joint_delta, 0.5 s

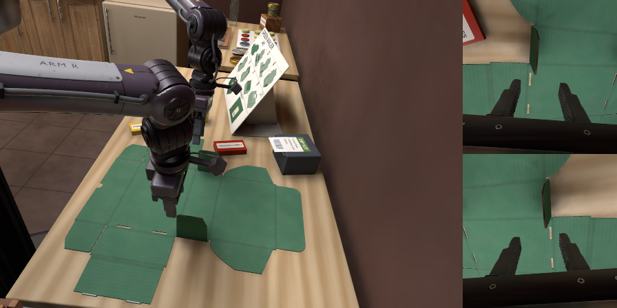R joints 75 32 -92 75 -68 -1 131, 543 -128 124, 0 21 -98, 0 -98 -21, 52. L joints 79 31 -99 76 -65 2 135, 543 121 124, 1 -21 -98, 0 -98 21, 52. Torso joints 861. Base. Camera 664 -585 608, -3 80 -60, 99 11 11

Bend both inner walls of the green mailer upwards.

R478685486658489440472507 L498678467657484430471508 T499 B500500500
